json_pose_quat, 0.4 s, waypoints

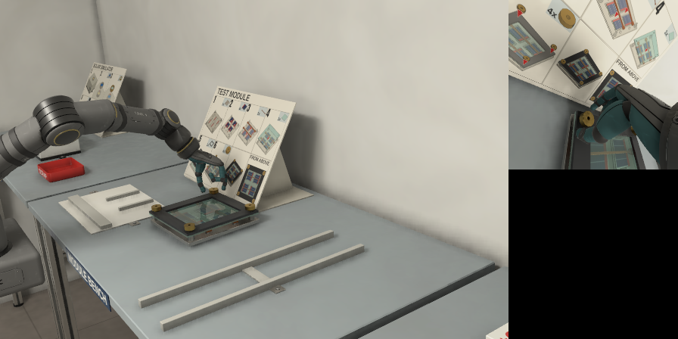R 646 -38 53, 0 0 -100, 90 -44 0, 27, tips 13 12 104, 12 66 106, 6 37 62. Base. Camera -25 -1369 565, 49 82 -30, 84 -54 -8
{"arm": {"position": [0.646, -0.038, 0.053], "rotation": [0.001, 0.849, 0.528, 0.001], "gripper": 0.027, "thumb": [0.013, 0.012, 0.104], "index": [0.012, 0.066, 0.106], "middle": [0.006, 0.037, 0.062]}, "base": [0.000, 0.000, 0.000]}

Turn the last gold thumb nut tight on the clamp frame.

{"arm": {"position": [0.608, -0.038, 0.119], "gripper": 0.033, "thumb": [0.013, 0.008, 0.104], "index": [0.012, 0.071, 0.106], "middle": [0.006, 0.037, 0.061]}}
